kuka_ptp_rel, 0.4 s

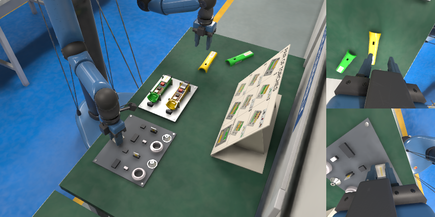R joints 26 2 96 0 -99 77, 416 -376 22, 0 0 -100, -98 22 0, 27. L joints 1 5 108 0 -113 -86, 455 223 101, 0 0 -100, -100 -9 0, 46. Torso joints 717. Base. Camera 943 -802 940, -38 54 -75, 83 56 -2

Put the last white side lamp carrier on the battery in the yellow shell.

R: PTP_REL {A1 -2.92, A2 0.38, A3 8.85, A4 -0.02, A5 -9.08, A6 1.76}
R: GRIP(21.1)
L: PTP_REL {A1 0.01, A2 0.05, A3 -0.07, A4 0.01, A5 0.01, A6 -0.01}
